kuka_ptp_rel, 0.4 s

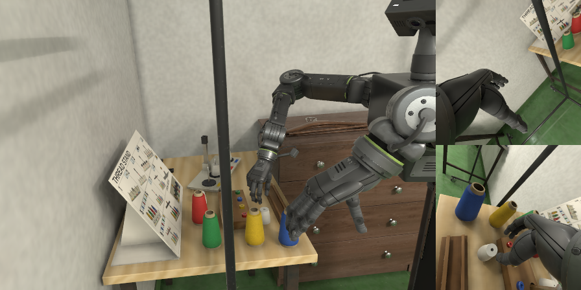R joints 94 42 -115 117 62 -34 31, 450 -51 94, 0 0 -100, 53 85 0, 40, tips 12 13 105, 20 66 106, 5 65 105, -8 34 55, -18 33 50. L joints 52 118 -40 126 101 -56 20, 370 422 317, 0 0 -100, -100 0 0, 81, tips 13 10 103, 18 -89 104, 3 -90 105, -11 -90 102, -24 -88 86. Torso joints 679. Base. Camera 476 829 605, 11 -93 -35, -99 -10 -6

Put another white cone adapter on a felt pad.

R: PTP_REL {A1 -1.52, A2 -0.56, A3 -1.07, A4 -1.37, A5 -0.48, A6 1.99, A7 -1.47}
R: GRIP(40.2)
